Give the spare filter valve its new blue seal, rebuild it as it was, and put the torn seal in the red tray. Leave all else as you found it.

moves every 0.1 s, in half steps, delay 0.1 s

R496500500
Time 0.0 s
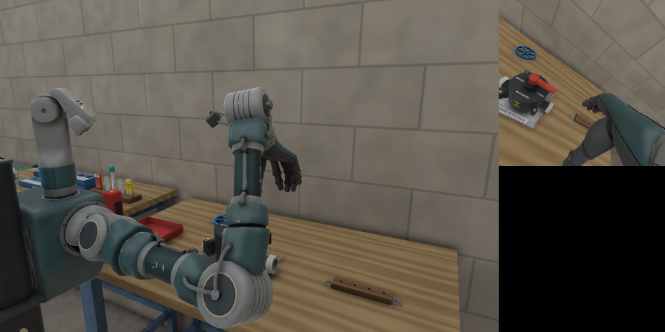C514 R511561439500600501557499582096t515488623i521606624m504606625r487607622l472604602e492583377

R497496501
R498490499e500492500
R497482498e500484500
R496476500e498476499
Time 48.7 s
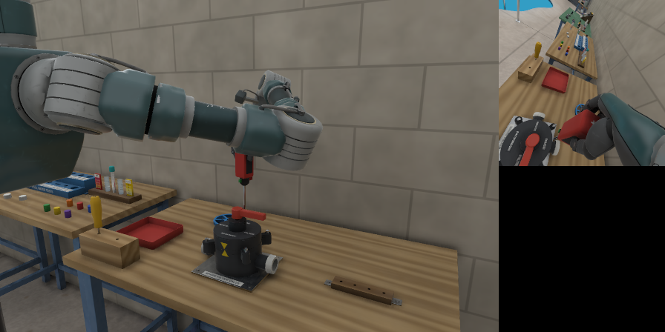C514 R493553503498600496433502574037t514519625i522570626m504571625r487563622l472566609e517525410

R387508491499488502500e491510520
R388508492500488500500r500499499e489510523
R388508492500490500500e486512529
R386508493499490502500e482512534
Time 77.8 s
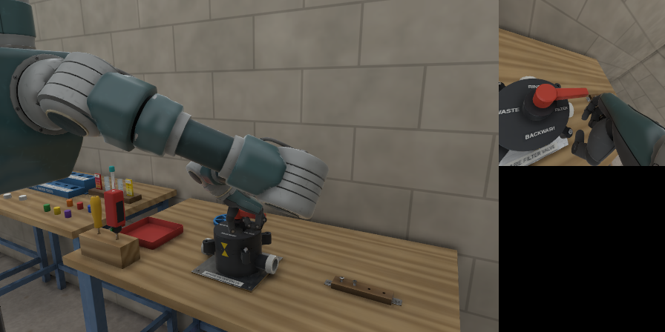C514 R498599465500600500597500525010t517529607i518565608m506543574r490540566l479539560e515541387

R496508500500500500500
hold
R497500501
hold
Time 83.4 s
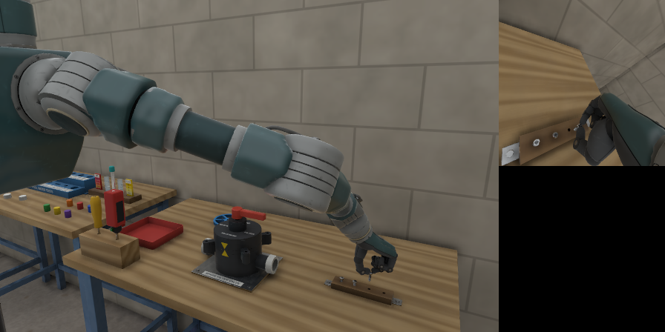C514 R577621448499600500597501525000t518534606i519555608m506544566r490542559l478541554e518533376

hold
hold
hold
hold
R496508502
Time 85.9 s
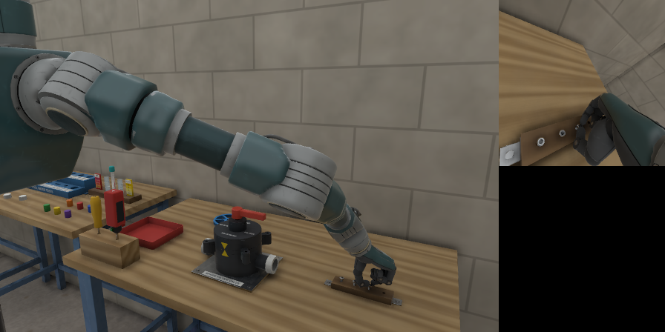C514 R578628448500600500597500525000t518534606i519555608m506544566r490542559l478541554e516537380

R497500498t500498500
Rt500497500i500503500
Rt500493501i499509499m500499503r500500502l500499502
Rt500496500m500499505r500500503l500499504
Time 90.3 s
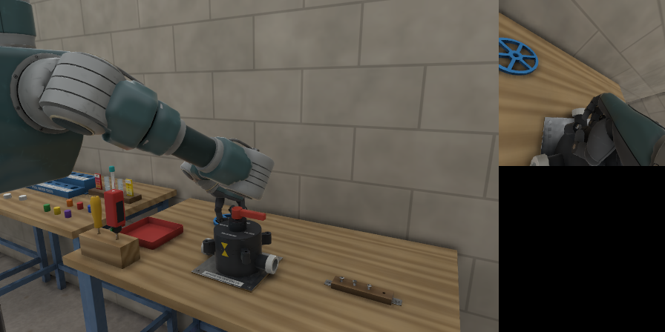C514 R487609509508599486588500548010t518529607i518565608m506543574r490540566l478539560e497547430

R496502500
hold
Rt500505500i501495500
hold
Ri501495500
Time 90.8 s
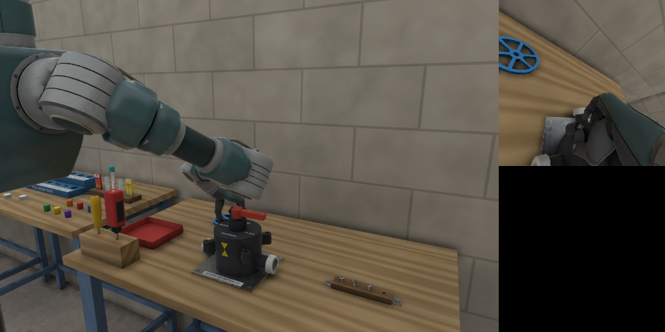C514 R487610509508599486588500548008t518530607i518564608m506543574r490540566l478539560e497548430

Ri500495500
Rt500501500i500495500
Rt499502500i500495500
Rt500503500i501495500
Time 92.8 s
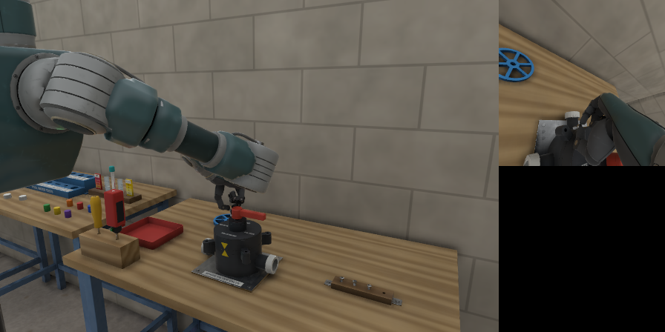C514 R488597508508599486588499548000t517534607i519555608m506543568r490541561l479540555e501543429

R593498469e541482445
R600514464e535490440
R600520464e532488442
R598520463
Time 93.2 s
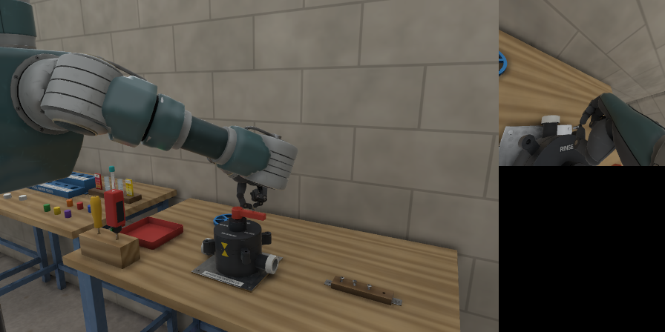C514 R507596502508599486588500547000t517534607i519555608m506543568r490541561l479540555e509539418

R598520463
R598518460
R596520455
R593520448500498500500e518484450
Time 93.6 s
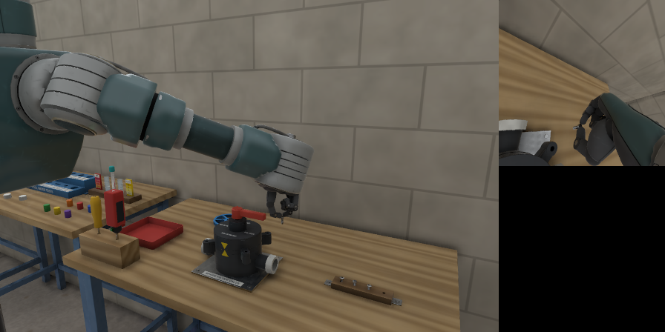C514 R529600494508599486588500548000t517534607i519555608m506543568r490541561l479540555e514537407

R589518443
R588516438
R583520430
R579520426
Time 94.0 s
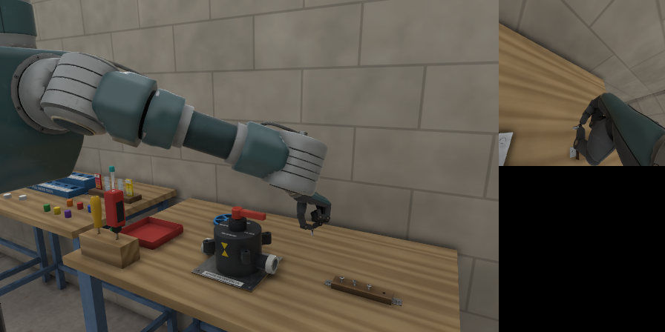C514 R549605481508599486587500548000t517534607i519555608m506543568r490541561l479540555e517534395

R575518423
R572518421e506486455
R572518421e503484455
R571518419e502488462
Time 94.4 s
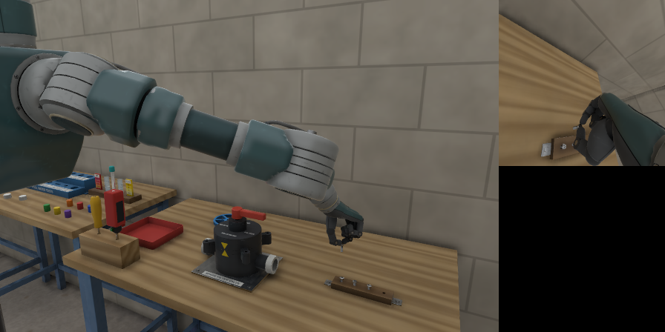C514 R566609465508599486587500549000t517534607i519555608m506543568r490541561l479540555e519532384

R571518419e500490468
R562520430
R548530447
R527538465
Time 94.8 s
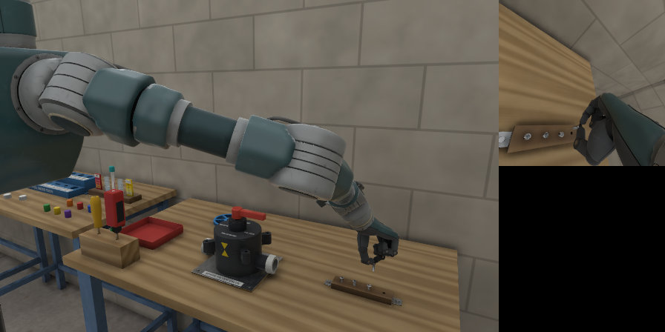C514 R581614448508599486587500549000t517534607i519555608m506543568r490541561l479540555e519529377

R509540484
R498530496t501503498i500498499
hold
R497500498
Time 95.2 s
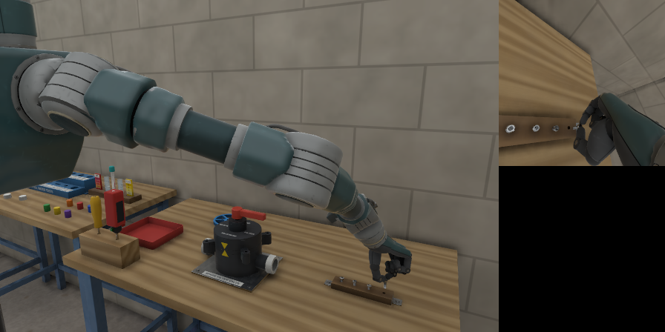C514 R585622444508599486587500549000t518535607i519555608m506543568r490541561l479540555e518533379

hold
hold
R496504500504500500500
R496508500509500501500
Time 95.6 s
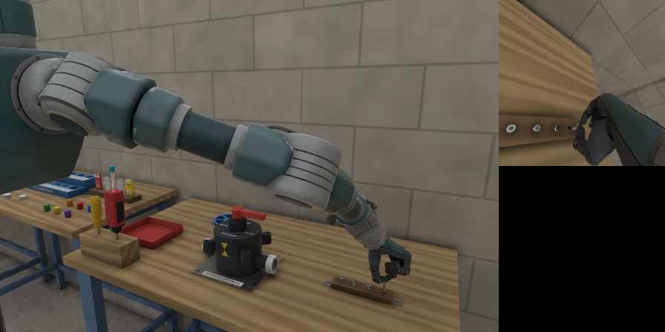C514 R585622444508599486587500549000t518535606i519555608m506543568r490541561l479540555e518533379

R498510499511500502500
R498508499
R498508499504500500500
R501508498
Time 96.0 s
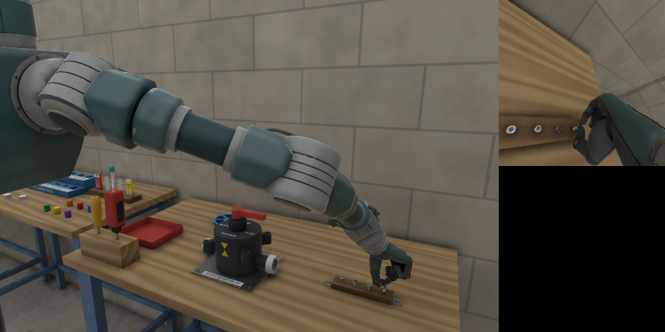C514 R586625444507599491587498549000t518535606i519555608m506543568r490541560l479540555e518534378

R499508497
R496506500
R495502501
hold
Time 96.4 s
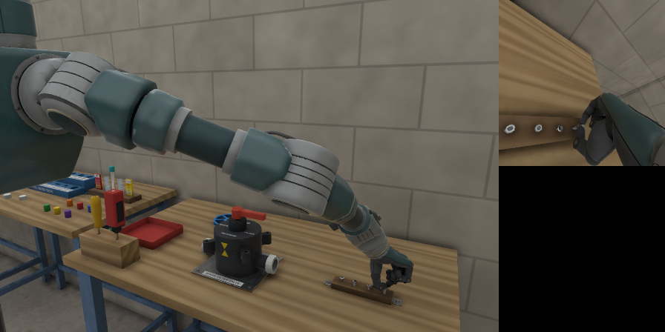C514 R586627444507599492587498549000t518535606i519555608m506543568r490541561l479540555e517536379

hold
R497504498
R497508498t500502499
Rt500501500i500499500
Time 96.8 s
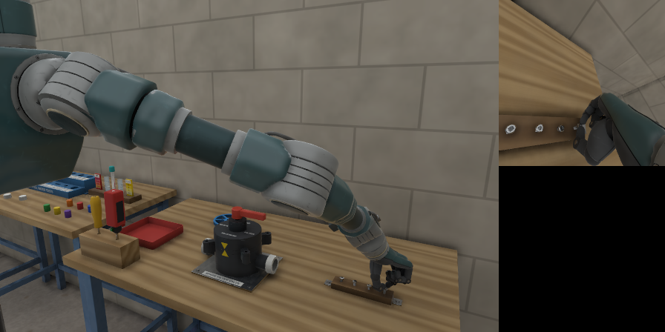C514 R586628444507599493587498549000t518535606i519555608m506543568r490541560l479540555e517536379

R497500498t500499500i500501500
Rt500498500i500502500
Rt500497500i500503500
Rt500494501i499508500m500500502r500500502l500500501
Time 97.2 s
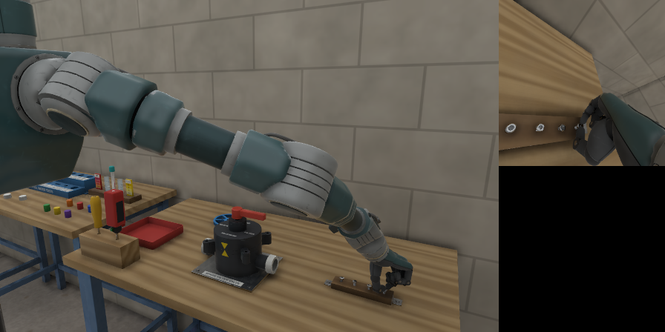C514 R586628444507599493587498549002t518534606i519557608m506543568r490541560l479540555e517537380

Ri499508499l500500502
Rt499498500m500500505r500500502
Rr500500502l500500502
Rr500500502
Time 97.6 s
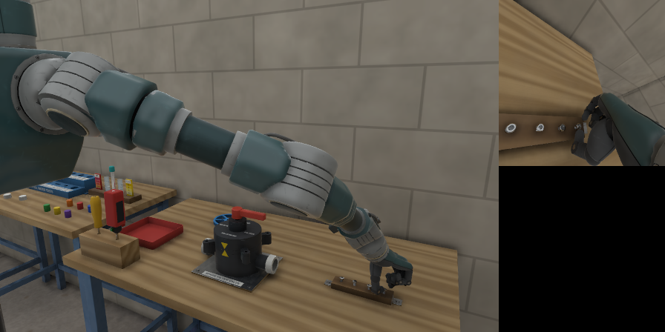C514 R586629444507599492587498549010t518529607i518565608m506543572r490541563l478540557e517537380

R496496500r500500502
R496486500m500500501l500499501
R497474498r500499501
R497470498r500499501
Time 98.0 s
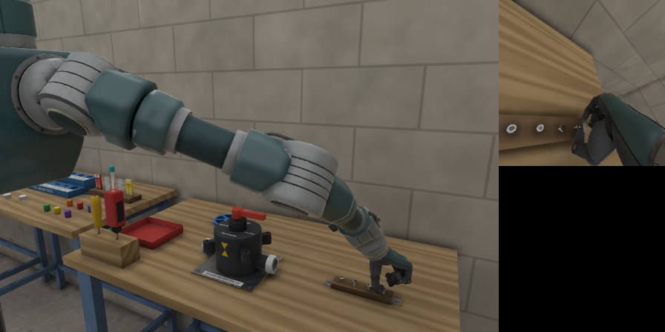C514 R586627444507599492587498549010t517529606i518565608m506543574r490541565l478540559e517536379

R496470500l501500501
R497472498
R497474498
R496484500
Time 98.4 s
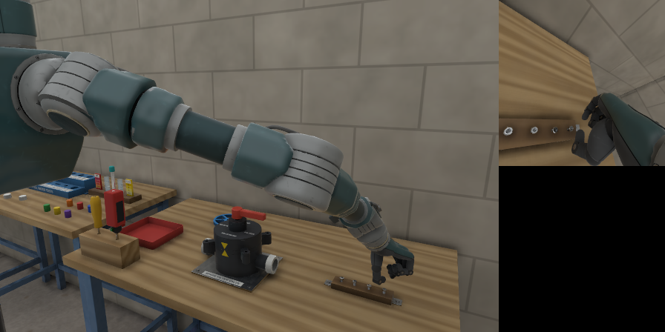C514 R586621444507599493587497549010t517529606i518565608m506543574r490540566l479539560e518533376

hold
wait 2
Rt501497504i499504506m500500504r500500501
Rt501487514i499516516m499505522r500498512l500499504
Rt500472518i501530517m498527543r498512540l500500525
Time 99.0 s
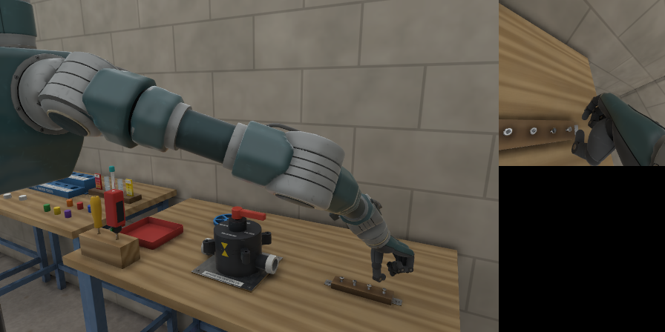C514 R586620444507599492587498549011t517529607i517566610m506543575r490540566l479539560e518532376

Rt500466511i503533507m498552543r496546553l497523545
Rt499474502i505521500m499551525r497564538l492558538
Rt497487498i503509498m500535506r499552513l491562514
Rt497494499m500517500r501521499l496539495
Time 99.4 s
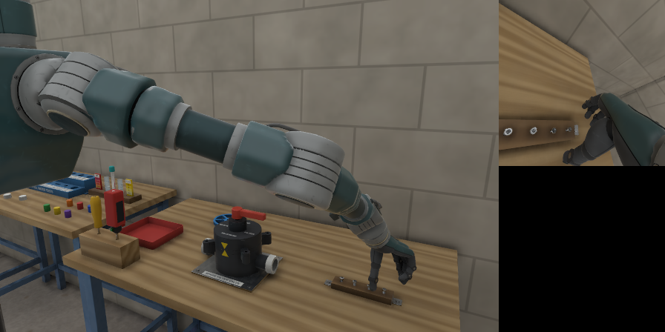C514 R586620444507599493587498549088t518494624i520603625m504590625r487581623l476564607e518532376

Rr501508498
Rr500504499l501504498
hold
R494498499t500506502i500494502m500498500r500497500l501499500
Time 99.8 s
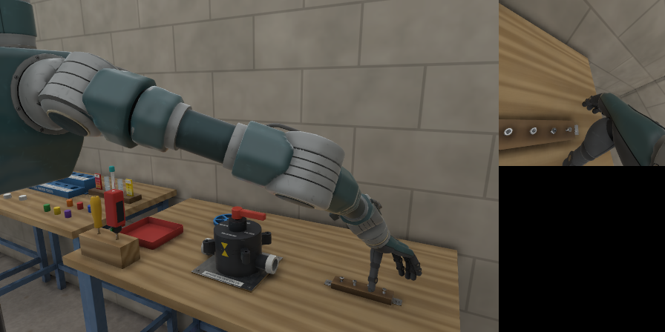C514 R586620444507599493587498549096t515488623i521605624m504607625r487606621l471604602e518532376

R477490507500496500500t500509502i500490502m500492500r500491500l501495503
R457480519500492500500t500508501i500492501m500488500r500488500l500492504
R433468528502490501500i500496500m500489500r500495500e504478481
R414462535501488503500t500503500i500497500m500495500r500495500l500498501
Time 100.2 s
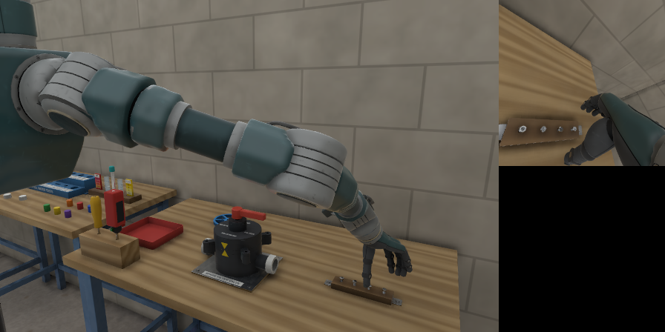C514 R580617446507599493585498552084t515497625i521596626m504597625r487596621l472598606e518531374

R405458539501486503500t500504500i500497500m500497500l500499501
R402458540502484504500t500502500i501500500m500499500r500498500l500498501
R402458540502484504500t500505501i500499500m500498500
R404458541501484503500t500499500i500501500m500500499
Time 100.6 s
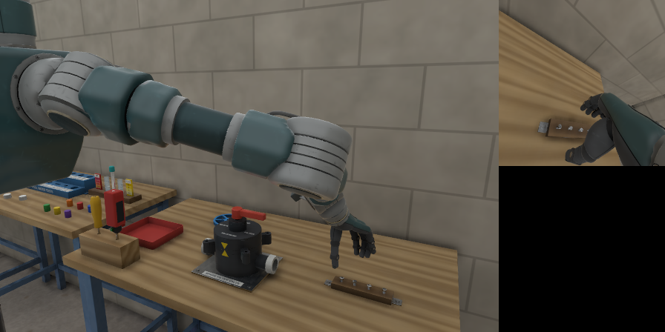C514 R561609455506600495579498561078t515500625i521594626m504593625r488593621l472595607e519526369

R403456543501484503500t500503500i500498500m500499500
R403456543502486504500t500503500
R403458543502486504500t500504500i500498500e504496514
R403458543502484504500t500498500i500501500m500501500e504498521
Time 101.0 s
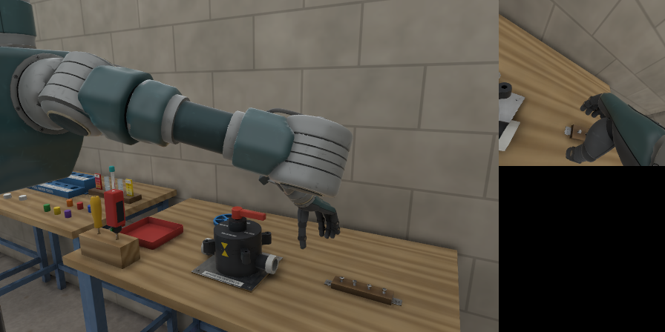C514 R540600465505600497572499569073t515504625i521592626m504592625r488593621l472594607e519525369

R403458543501484503500t500497499i500500499e504502525
R404456541501484503500
R402456540501484503500
R404458541502484504500
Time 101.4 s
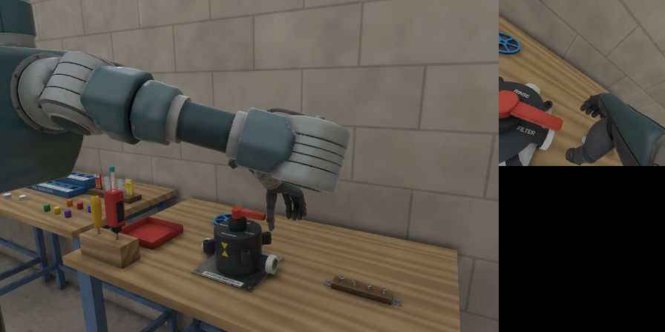C514 R520591474503600498564499577076t515501624i521592625m504592625r488593621l472594607e520526375

R404460541502484504500i500500501
R407458540501486503500
R416462536501488503500e499506553
R426470531501488503500e499504546
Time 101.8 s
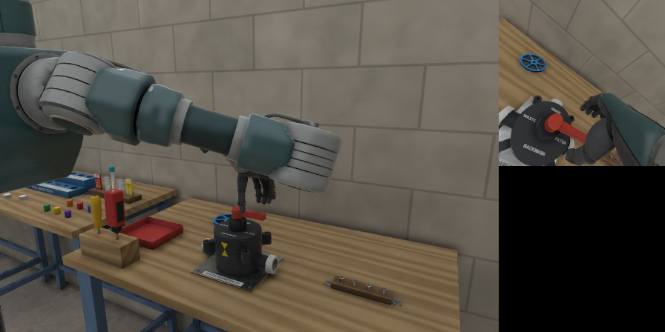C514 R500582483501600500555499583076t515501624i521592626m504592625r488593621l472594607e520529385

R451492520e498508527
R474516508500496500500e497508512
R490520501e497508501
hold
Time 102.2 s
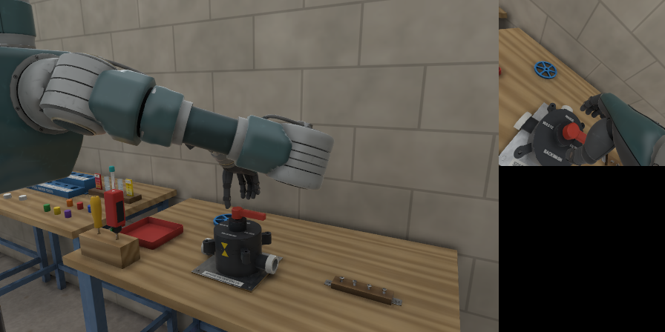C514 R491582487501600500551500586076t515501624i521592626m504592625r488593621l472594607e519530392

hold
hold
R497520501
R500544500
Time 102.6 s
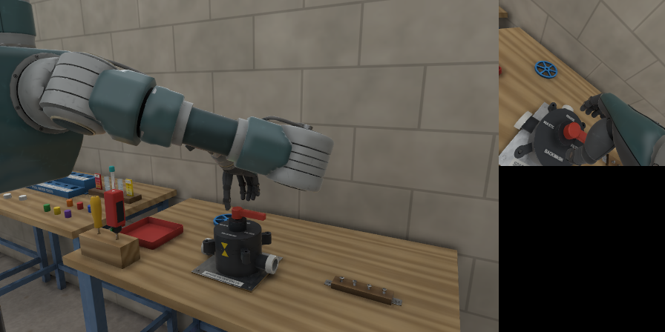C514 R492583487500600500551499586076t515501624i521592626m504592625r488593621l472594607e519531392

R498558499
R497560501502498501500
R496552500
R497540498500500500500
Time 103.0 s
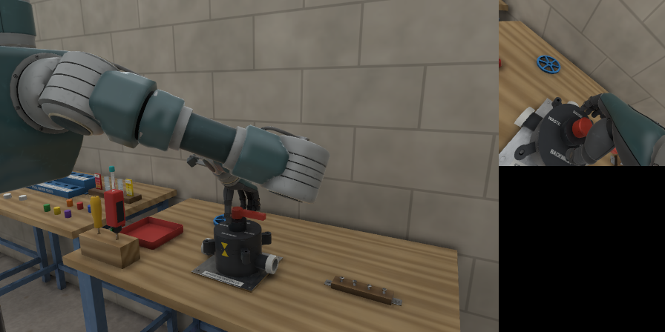C514 R492595488500600500550500587076t515501624i521592626m504592625r488593621l472594607e517536392

R497520498
hold
hold
Rt500504500i500499500m500497500r500497500l500497501
Rt500506500i500497500m500495500r500495500l501495502
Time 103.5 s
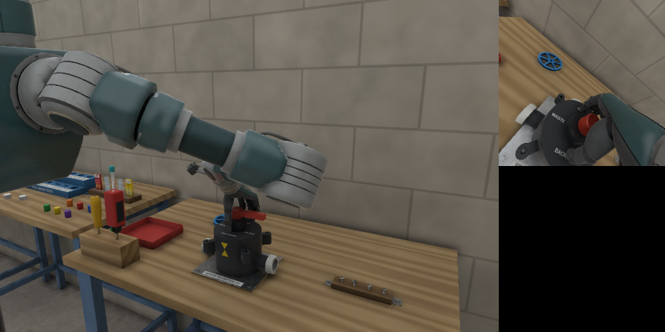C514 R492599487500600500550500586076t515501624i521592626m504592625r488593621l472594608e516538392

Rt500506500i500497500m500495500r500495500l500495501
Rt500506500i500497500m500495500r500495500l500496500
Rt500505500i500497500m500495500r500495500l500496500
Rt500505500i500497500m500495500r500495500l500496500
